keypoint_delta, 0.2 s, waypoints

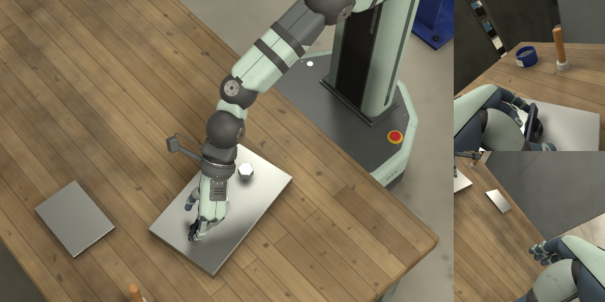R -137 1050 1080, 0 100 0, -76 0 -65, 81, tips 13 -10 103, 18 89 104, 3 90 105, -11 90 102. L -105 1298 620, -45 89 -5, -23 -6 97, 32, tips 13 -9 104, 12 -72 105, 6 -36 62, -8 -34 55. Camera 1353, -3 86 51, 100 3 0

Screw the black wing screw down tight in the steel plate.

R500500500 L502500498503501495499499504t500495500i500500500m500499500r499500501
